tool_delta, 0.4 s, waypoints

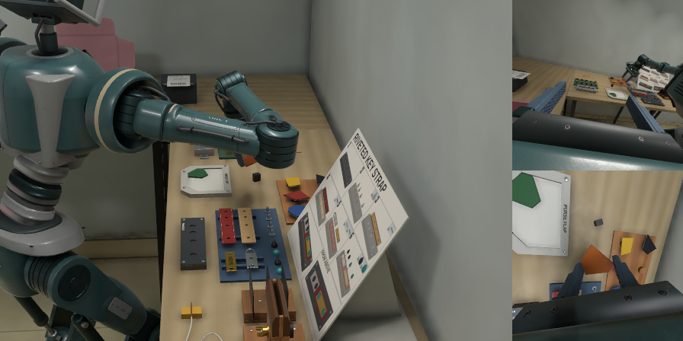R -6 772 1785, 23 95 21, 86 -30 40, 53. L -583 618 2103, 100 7 -6, -6 -3 -100, 110. Base. Camera 882, 0 41 91, 100 -1 0

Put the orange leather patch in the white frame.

R547436503518504419495 L500500500
